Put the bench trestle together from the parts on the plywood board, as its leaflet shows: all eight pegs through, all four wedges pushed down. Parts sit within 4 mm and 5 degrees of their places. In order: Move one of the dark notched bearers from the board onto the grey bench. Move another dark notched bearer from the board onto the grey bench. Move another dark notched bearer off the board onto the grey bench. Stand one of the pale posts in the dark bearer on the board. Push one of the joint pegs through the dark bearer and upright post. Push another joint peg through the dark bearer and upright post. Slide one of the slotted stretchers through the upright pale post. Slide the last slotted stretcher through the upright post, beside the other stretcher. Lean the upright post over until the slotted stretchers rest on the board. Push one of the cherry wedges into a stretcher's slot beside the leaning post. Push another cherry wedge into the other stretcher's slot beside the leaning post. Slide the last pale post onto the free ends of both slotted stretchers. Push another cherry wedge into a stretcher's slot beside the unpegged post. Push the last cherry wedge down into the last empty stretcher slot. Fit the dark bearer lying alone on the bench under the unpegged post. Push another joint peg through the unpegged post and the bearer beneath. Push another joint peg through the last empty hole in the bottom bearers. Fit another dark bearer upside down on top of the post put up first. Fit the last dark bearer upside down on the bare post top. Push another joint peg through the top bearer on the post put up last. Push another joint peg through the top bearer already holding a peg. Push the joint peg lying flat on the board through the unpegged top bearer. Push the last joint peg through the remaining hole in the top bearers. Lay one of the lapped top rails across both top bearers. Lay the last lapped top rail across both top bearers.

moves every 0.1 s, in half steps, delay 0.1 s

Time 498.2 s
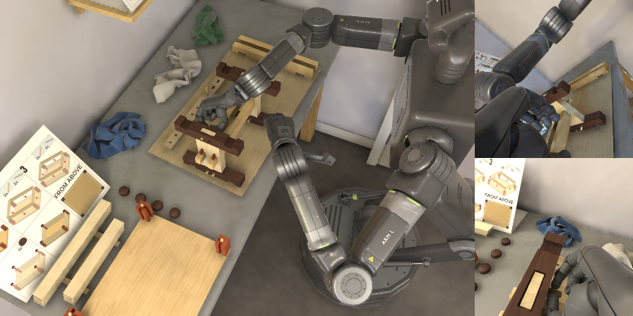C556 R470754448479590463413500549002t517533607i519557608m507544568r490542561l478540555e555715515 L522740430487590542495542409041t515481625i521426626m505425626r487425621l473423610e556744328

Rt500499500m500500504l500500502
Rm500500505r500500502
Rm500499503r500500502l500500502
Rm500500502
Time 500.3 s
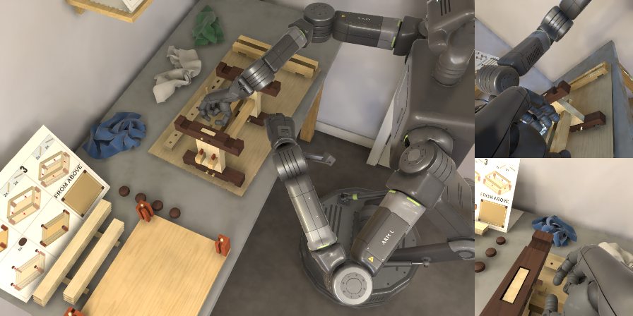C556 R473753453478590463413500549006t518532607i518562608m507544574r490540566l478539560e556715520 L523740430487590542495542409041t515481625i521426626m505425626r487425621l473423610e556744328

Rt499471517i496533516
Rt499463511i499533508
Rt499472503i501523500
Rt498485498
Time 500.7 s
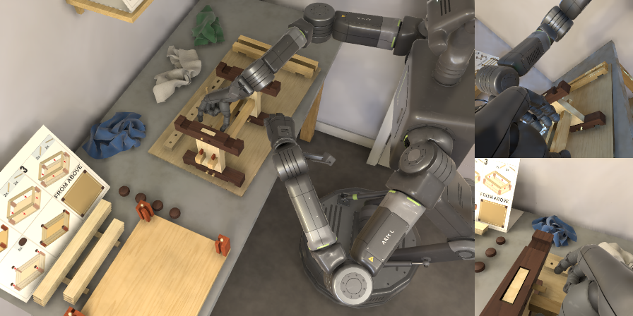C556 R473753453478590463413500549059t517498625i514599625m507544574r490540566l478539560e556715520 L522740430487590542495542409041t515481625i521426626m505425626r487425621l473423610e556744328

Rt498494499
hold
hold
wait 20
R503486514504494502500t500508502i499493502
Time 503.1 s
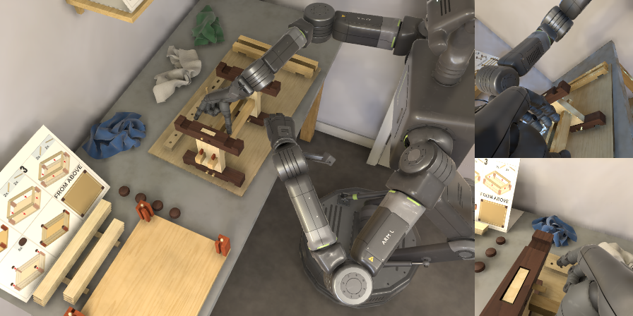C556 R473753453478590463413500549072t515488623i515606624m507544574r490540566l478539560e556715520 L523740430487590542495542409041t515481625i521426626m505425626r487425621l473423610e556744328

R504474530510488505500t500514502i499487502
R508452556519480511500t500516501i500485501
R511438575525472512500t500511500i500489500e528460562
R511430598531466516500t500509500i500491500e537454574
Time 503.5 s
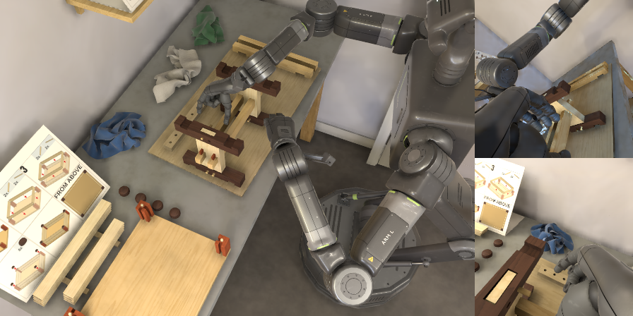C556 R474746462477593470408490538047t515504625i515589626m507544574r490540566l478539560e559711528 L522740430487590542495542409041t515481625i521426626m505425626r487425621l473423610e556744328

R507434610535462516500t500511500i500489500e545460577
R504454620537462516500t500512500i500490500e551472577
R501472626537462514500t500510500i500490500
R497494633537464514500t500509500i500488500
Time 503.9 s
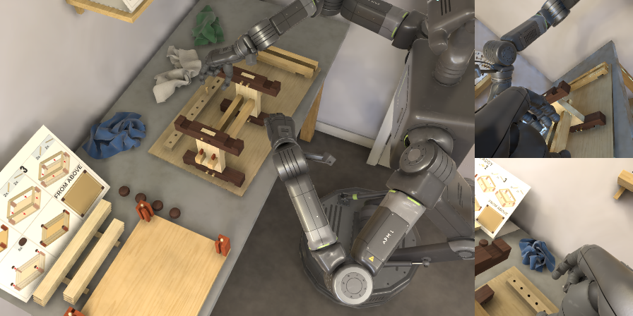C556 R474737482474595485404475513030t515516625i515578626m507544574r490540566l478539560e567705540 L523740430487590542495542409041t515481625i521426626m505425626r487425621l473423610e556744328

R493506637537466514500t500509500i500488500
R493514639537466512500t500510500i500493500
R493514639539466511500t501503499i501494499e549504547
R493514639539466513500t501512497i502486496m500500498r500500498l501501498e547502541
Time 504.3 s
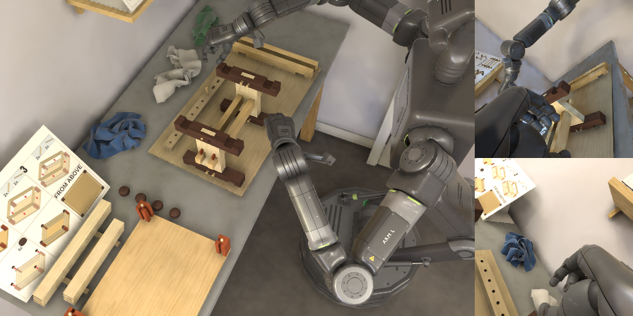C556 R472739513466594504408468479012t515527625i515565626m507544574r490540566l478539560e579706555 L522740430487590542495542409041t515481625i521426626m505425626r487425621l473423610e556744328

R493512635537466514500t500502499i500497499m499500501r500500501l501500500e540510533
R493516633537466514500t501508498i501494498m500500499r500500499l500500499
R492522623539466511500t500497501i499507502m500500501r500500501l500500501
R492536593539466511500m500500501
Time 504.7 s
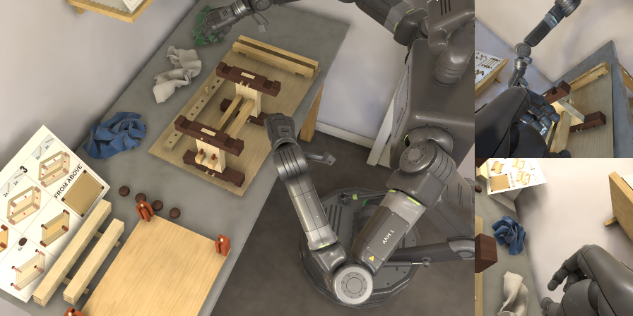C556 R469742540456588518419469451002t516534623i516558624m507544573r490540565l479539559e586710560 L523740430487590542495542409041t515481625i521426626m505425626r487425621l473423610e556744328

R491552551539468509500t499496502
R490576497537470508500
R487594455536470506500
R487608427534472506500e472538476
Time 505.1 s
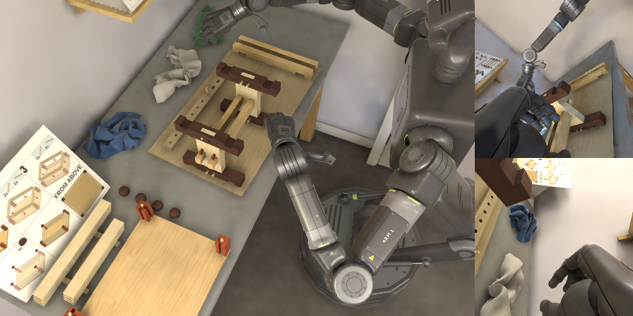C556 R467756543446579528433480429009t515529625i515563625m506544574r490540566l479539560e584718559 L523740430487590542495542409041t515481625i521426626m505425626r487425621l473423610e556744328

R488610419534472506500e466534470
R491604420532474504500
R491592428528478504500
R494568446520484503500
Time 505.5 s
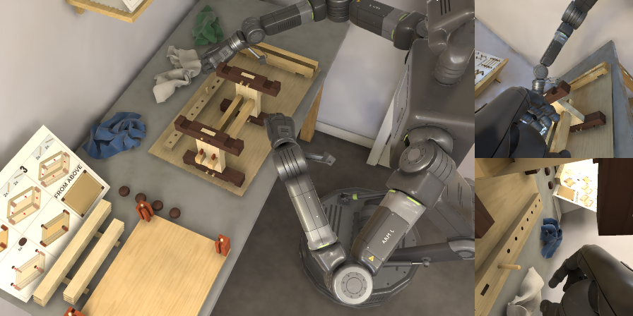C556 R464776528438571535447495415009t515530625i515563625m506544574r490540566l479539560e578725552 L523740430487590542495542409041t515481625i521426626m505425626r487425621l473423610e556744328

R498544464512490501500
R499520484506494502500
hold
hold
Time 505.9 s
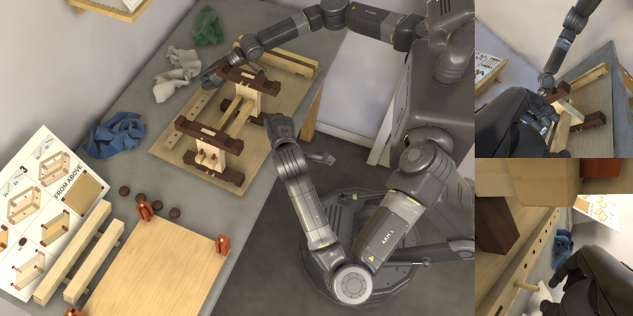C556 R463783523436568536451500413009t515530625i515563625m506544574r490540566l479539560e576728550 L523740430487590542495542409041t515481625i521426626m505425626r487425621l473423610e556744328

hold
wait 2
R504502500
R504510500
R504520500
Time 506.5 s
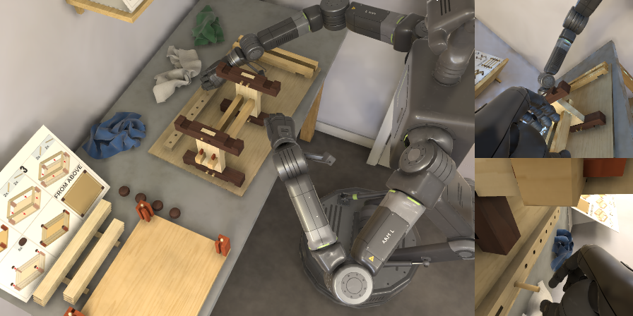C556 R463784523436568536451500413009t515530625i515563625m506544574r490540566l479539560e576729550 L523740430487590542495542409041t515481625i521426626m505425626r487425621l473423610e556744328

R502524500
R504522500
R504516500
R502508500
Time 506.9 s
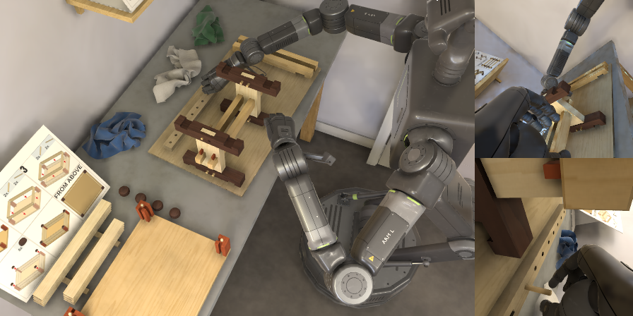C556 R463788523436568536451500413009t515530625i515563625m506544574r490540566l479539560e576731549 L522740430487590542495542409041t515481625i521426626m505425626r487425621l473423610e556744328

R502502500
hold
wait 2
Rt500507500i500495500
hold
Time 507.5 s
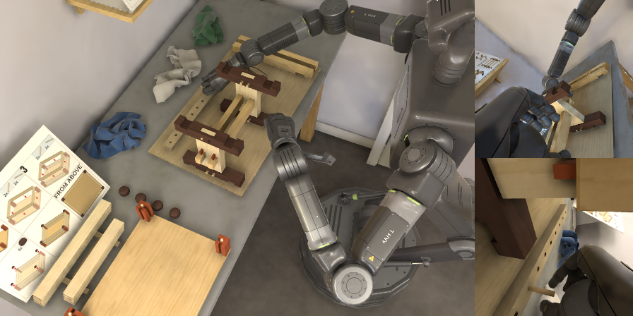C556 R463789523436568536451500413007t515531625i515563626m506544574r490540566l479539560e576731548 L523740430487590542495542409041t515481625i521426626m505425626r487425621l473423610e556744328

Rt500507500i501495500
Rt500506499i501495500
Rt500506499i501495500
Rt500502499i500498499
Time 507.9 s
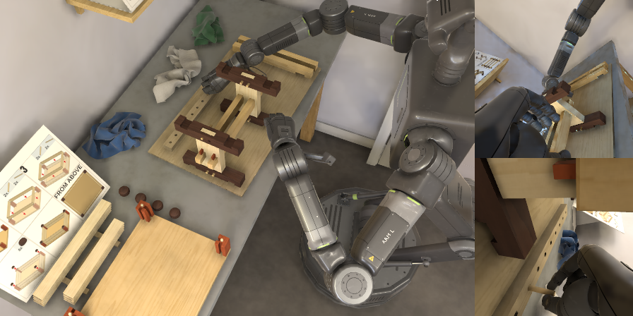C556 R463789523436568536451500413000t515538625i516558626m506544574r490540566l479539560e576731548 L523740430487590542495542409041t515481625i521426626m505425626r487425621l473423610e556744328

Rt501506498i501494497m500500498r500500499l500500499
Rt501509497i501491496m500500497r500500497l501500497
Rm500500497
Rm500500497r500500497l501501497
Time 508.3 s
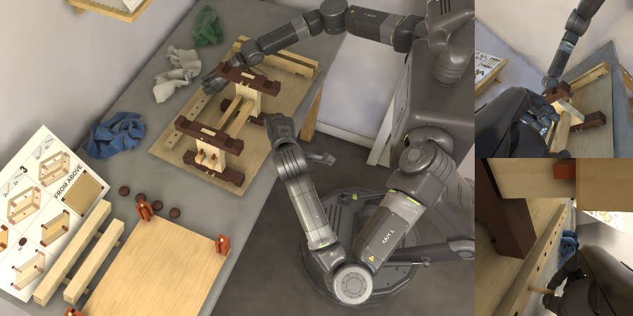C556 R463789523436568536451500413000t515538624i516557625m506544572r490540563l479539557e576731548 L523740430487590542495542409041t515481625i521426626m505425626r487425621l473423610e556744328

Rm500500497r500500497
Rm500500497l500500498
Rm500500497r500500497l500500498
hold
Rm500500497r500501497l500501498
hold
R502498498m500500497r500501498l500501498
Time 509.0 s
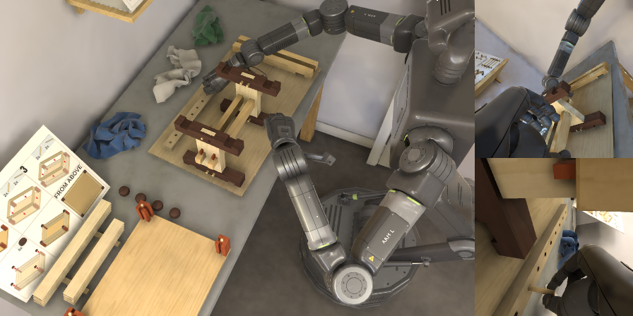C556 R463789523436568536451500413000t515538624i516557625m506544566r490541558l479541553e576731548 L523740430487590542495542409041t515481625i521426626m505425626r487425621l473423610e556744328

hold
Rm500501498r499501499l500501499
hold
hold
R502492500m500500499r500501499 L494492494
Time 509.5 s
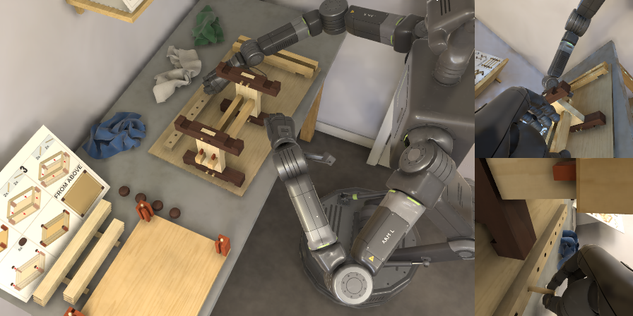C556 R463789523436568536451500413000t515538624i516557625m507545563r490542557l478542551e575731548 L523740430487590542495542409041t515481625i521426626m505425626r487425621l473423610e556744328

R502484500 L481484487
R502472500 L462470473
R504464500 L447460461
R506456506498502498500 L430450451
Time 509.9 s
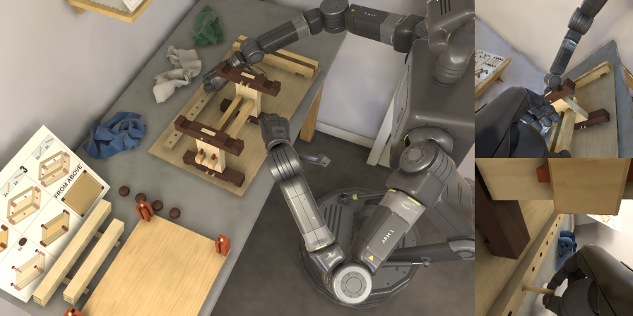C556 R463785523436568536451500413000t515538624i516557625m507545563r490543556l478542551e576729549 L516736425487590542495542409041t515481625i521426626m505425626r487425621l473423610e555742328

R511452513492506499500e511472519 L422444447500502500500
R522450531482512499500 L422444447
R538450552472518498500 L435452454
R553450575460526497500 L454464467
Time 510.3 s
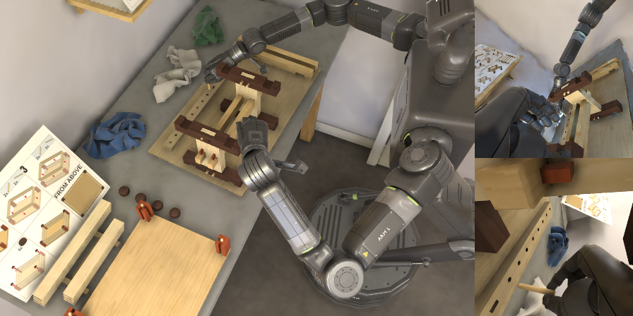C556 R467776528439572533445491417000t515538624i516557625m507545563r490543556l478542551e581725555 L501726415487590543494542410041t515481625i521426626m505425626r487425621l473423610e549738332

R564450592452532497500 L471474480
R569452600448534498500
R569452600448534498500e585490548 L496494498
R567454600446534496500e583490540
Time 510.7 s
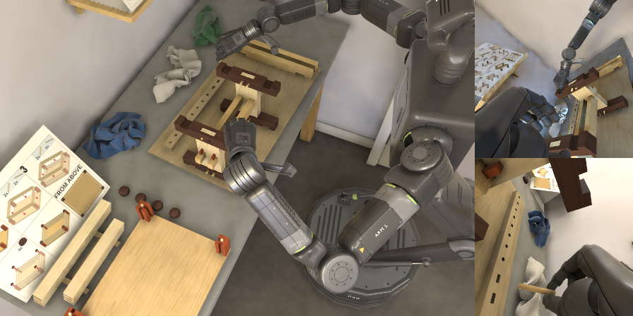C556 R480767546447582519429468438000t515538624i516557625m507545563r490543556l478542551e597724567 L497723412487590542494542409041t515481625i521426626m505425626r487425621l473423610e547736334

R567454602446536496500e583490534
R569454600446534496500e578494529
R569452600448534496500
R569454600448534496500
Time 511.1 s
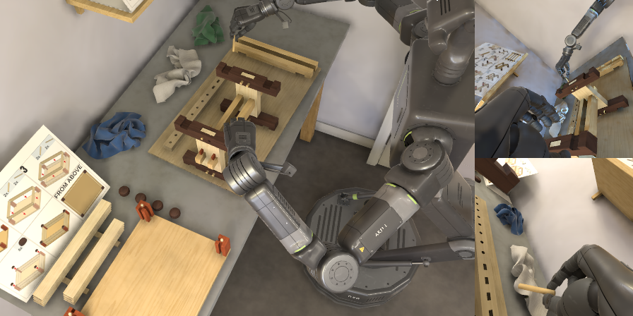C556 R493758565451587499416453472000t515538624i516557625m507545563r490543556l478542551e613722573 L496723412487590542494542409041t515481625i521426626m505425626r487425621l473423610e546736334

R569456600448534496500
R568454592448534498500
R567456576452534497500
R562458534458532499500
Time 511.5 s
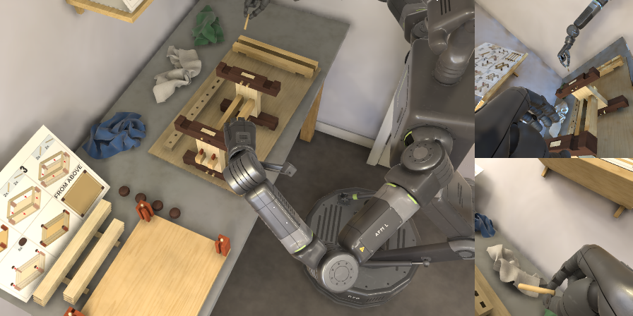C556 R506750583451585480413452509000t515538624i516557625m507545563r490543556l478542551e626720575 L496723413487590542494542409041t515481625i521426626m505425626r487425621l473423610e546736334

R553460490464528500500
R542466445472522502500
R532472416476518500500
R521476392478512499500
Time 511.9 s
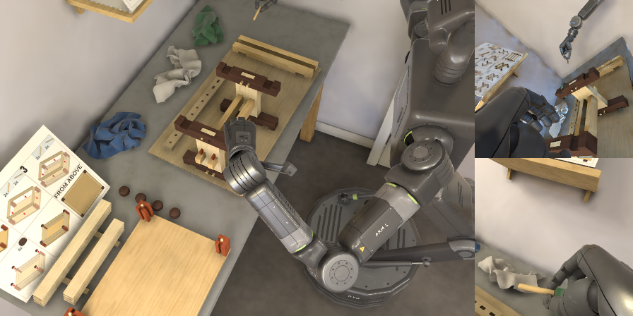C556 R515743575447580471416456533000t515538624i516557625m507545563r490543556l478542551e638715576 L497723413487590542494542409041t515481625i521426626m505425626r487425621l473423610e546736334

R510476377478510498500
R495480370480506497500
R479484367482504497500
R465490368486502499500e438504502
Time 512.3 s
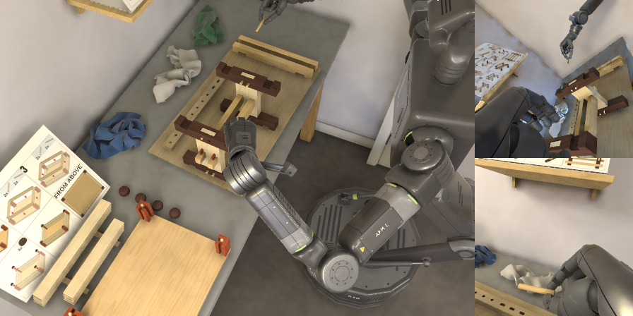C556 R515740551446576463418462542000t515538624i516557625m507545563r490543556l478542551e637715576 L497723412487590542494542409041t515481625i521426626m505425626r487425621l473423610e546736334

R457490367488502499500
R455488365490502499500
R455490365490502499500
R455490365490500499500e386516476
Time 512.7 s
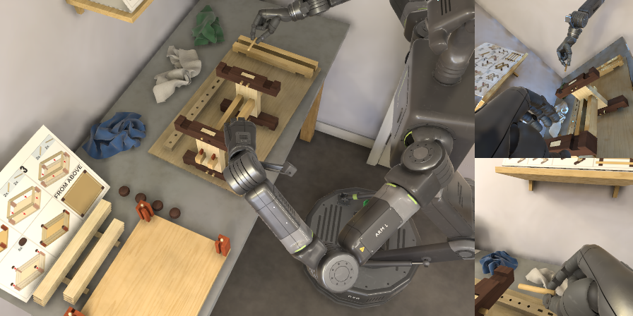C556 R506738524447574459418466546000t515538624i516557625m507545563r490543556l478542551e619718574 L496723412487590542494542409041t515481625i521426626m505425626r487425621l473423610e546736334

R457492369490500499500e383514466
R457490367490500499500e381514456
R457492367490502499500e378516444
R457490367490502499500e381512434
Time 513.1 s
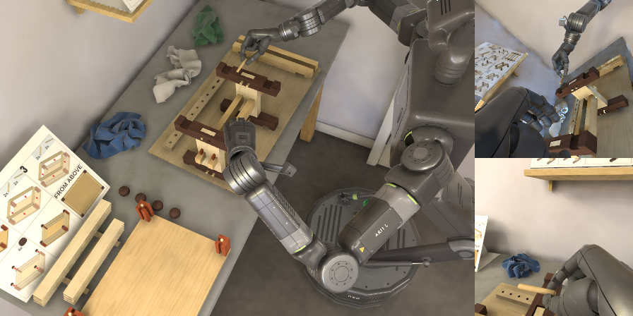C556 R497736498447571454418471548000t515538624i516557625m507545563r490543556l478542551e596721566 L496723412487590542494542409041t515481625i521426626m505425626r487425621l473423610e546736334

R457492369492502499500e387510424
R459494372492502499500e396512417
R464504380492502501500e410516416
R469522400492500501500e431522425
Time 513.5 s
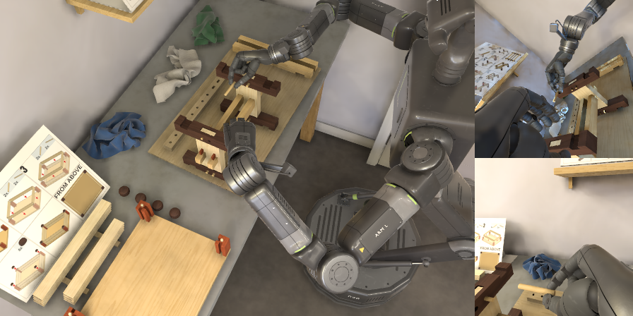C556 R489736472448569450418475551000t515538624i516557625m507545563r490543556l478542551e575723550 L496723412487590542494542409041t515481625i521426626m505425626r487425621l473423610e547736334

R477542427
R485556455498500500500
R492558474
R497548486
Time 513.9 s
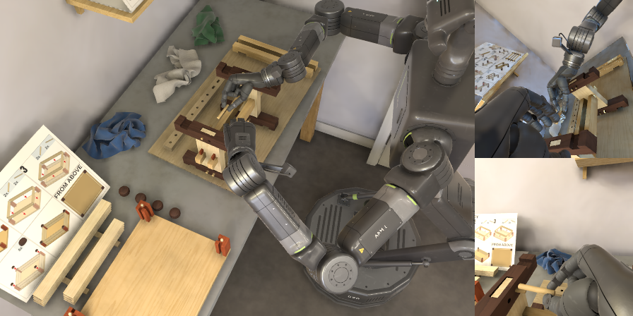C556 R485746461448568449418476551000t515538624i516557625m507545563r490543556l478542551e569730541 L496723412487590542494542409041t515481625i521426626m505425626r487425621l473423610e546736334

R499532492498500500500
R500514496
hold
hold
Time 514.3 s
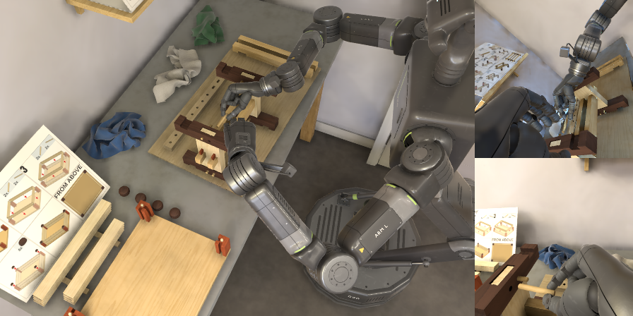C556 R484750459448568448418476552000t515538624i516557625m507545563r490543556l478542551e569733540 L496723412487590542494542409041t515481625i521426626m505425626r487425621l473423610e546736334

R502498502
hold
hold
hold
L504498502
L506496504
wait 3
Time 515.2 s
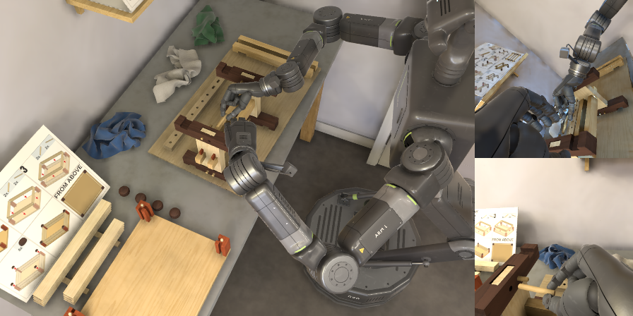C556 R484750459448568448418476552000t515538624i516557625m507545563r490543556l478542551e569733540 L497723412487590542494542409041t515481625i521426626m505425626r487425621l473423610e547736334

R502500500
R500500496502500500500
R497502492502498498500e491490493
R497502488504498498500
R497504492
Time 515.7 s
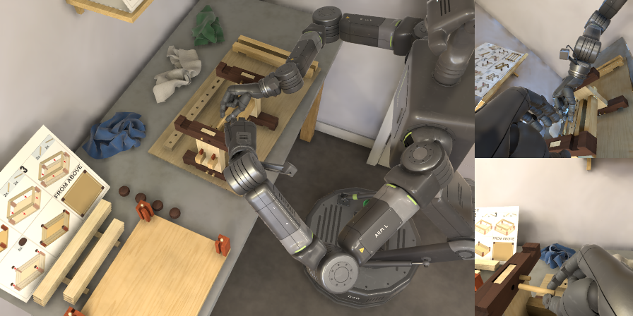C556 R483751458449569449417476551000t515538624i516557625m507545563r490543556l478542551e568732538 L497723412487590542494542409041t515481625i521426626m505425626r487425621l473423610e546736334

R500502494502498500500
R500500498
hold
hold
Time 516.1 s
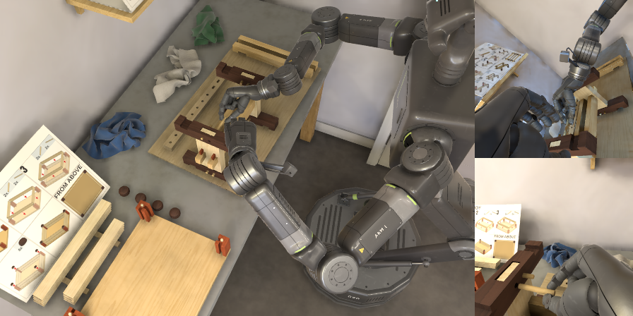C556 R483752457450570449417476550000t515538624i516557625m507545563r490543556l478542551e567732538 L497723412487590542494542409041t515481625i521426626m505425626r487425621l473423610e546736334

hold
R502498500
R502498500498498500500
R502498500
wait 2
